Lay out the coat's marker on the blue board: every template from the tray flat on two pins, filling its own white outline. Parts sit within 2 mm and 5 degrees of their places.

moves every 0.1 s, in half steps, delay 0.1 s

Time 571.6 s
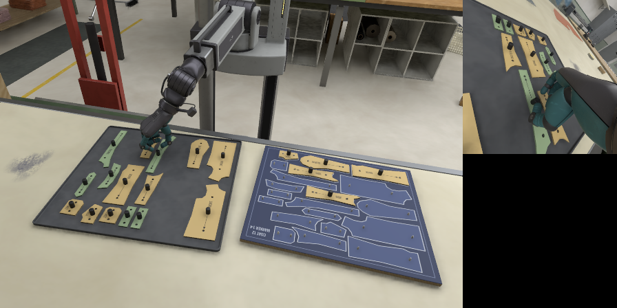C539 R448660459500600499418500442008t518529604i518567605m506536586r491531578l482532570e476607502

hold
R500510498t500503500i500497500
R502518498t499505500i500495500
R502520498
R500518498t500503500i501495499
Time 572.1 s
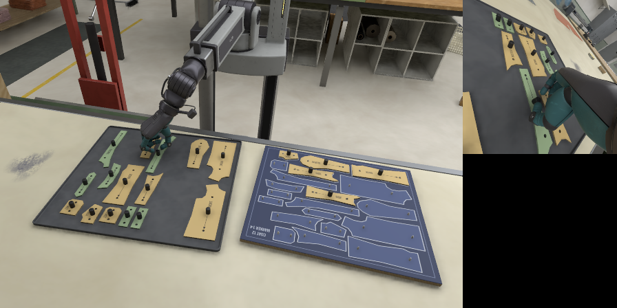C539 R448662459500600499418500442004t518531604i518564605m506536586r491531578l482532570e476609501

Ri501495499
Rt501502500i501495499
R500500500t500500499i500499499
Ri500498498m500500499r500500498l501500500
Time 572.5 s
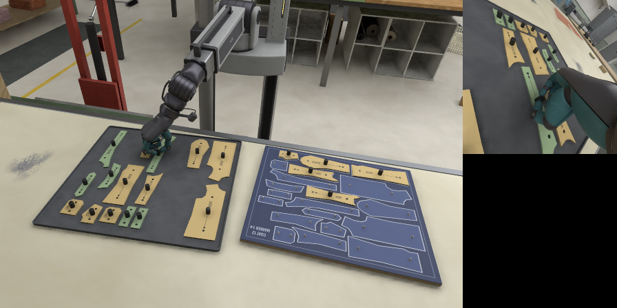C539 R448664459500600499418500442000t518534605i519559605m506536586r491531578l482532570e476610501

Rt500502498i500497498m500498496r500499496l501499497
Rl501499496
Rt501504498i501496498m500498496r500499496l501499496
Rt500503499m500498496r500499496l501499496
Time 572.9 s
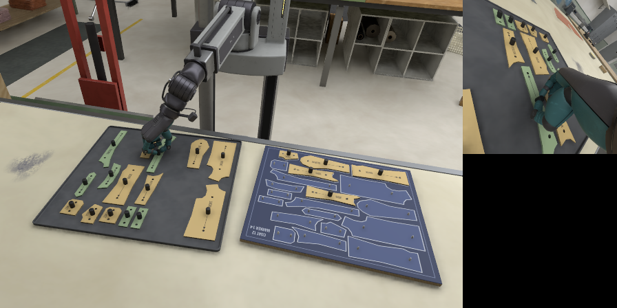C539 R448664459500600499418500442000t518535603i519559604m506535583r492531576l483531567e476610501

R498492498i501495498m500499496r500499496l501500496
R500482498m500499496r500499496l501500497
R506468498500498500500m500499496r500499496l501500497
R514462495500494500500m500499496r500499496
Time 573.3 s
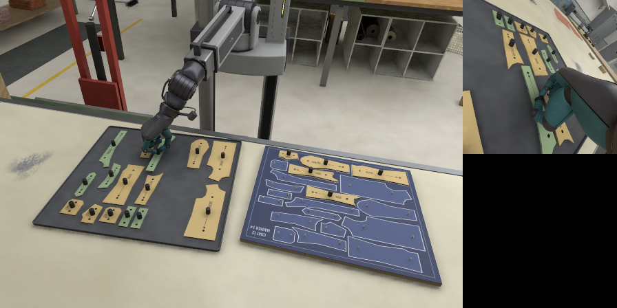C539 R448662459500600499418500442000t518535604i519559604m506533578r492530571l483531562e476609501

R529462492500488500500
R547470486502482500500m500500497r500500496l500500499
R571476481502474500500
R586482475500468500500
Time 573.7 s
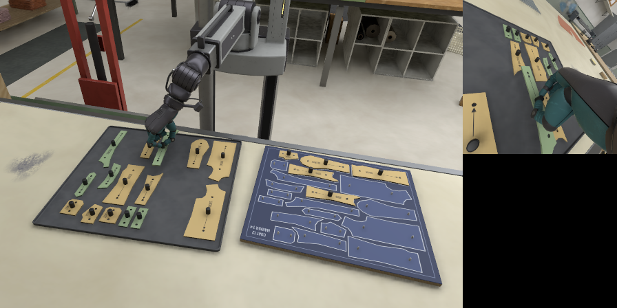C539 R454655457500600500423500436000t518535604i519559604m507532574r492529568l483530559e480603502

R600490472500464500500
R608496470500460498500
R610500469500460498500
R608500472500458498500
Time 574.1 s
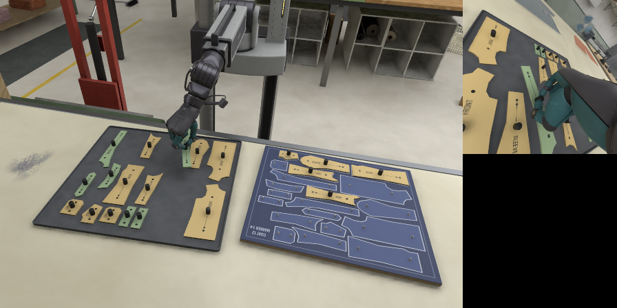C539 R474652452499600500441500419000t518535604i519559604m507532573r492529567l483530559e492601501

R610500469500458498500
R612500469500458498500
R612502469500458498500
R610502469500460496500
